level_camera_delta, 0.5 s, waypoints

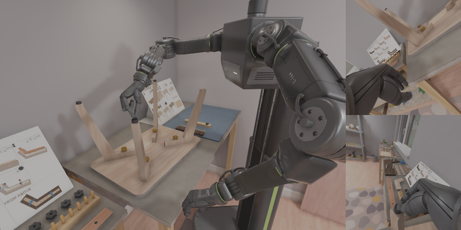R -134 240 570, 17 90 -40, -92 0 -39, 0, tips 12 34 104, 14 42 105, 5 37 61, -8 34 55, -18 33 49. L 63 544 448, -20 98 3, 95 20 -23, 13, tips 13 -27 104, 17 -52 106, 3 -52 105, -11 -52 102, -23 -54 92. Base. Camera 605, 0 39 92, 100 1 0

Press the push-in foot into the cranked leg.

R500514500499500500500t501513495i502486494m500500495r500501497l500501497 L500500500500499501501t500500500i500500500m500500501r500500500l500500500 B500500500
